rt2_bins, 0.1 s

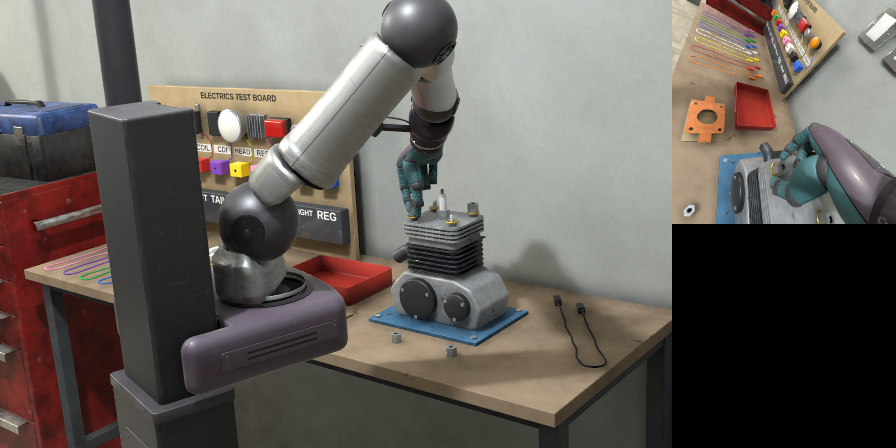R 468 185 1018, -1 -1 -100, 34 94 -1, 15, tips 15 26 124, 16 68 126, 6 43 73, -10 41 64, -22 40 58. Base. Camera -523 -1169 1451, 50 82 -26, 84 -54 -7

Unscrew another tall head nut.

0 128 128 128 128 128 107 216 128 128 128 128 128 128 128 128 128 128 128 128 128 128 128 128 128 128
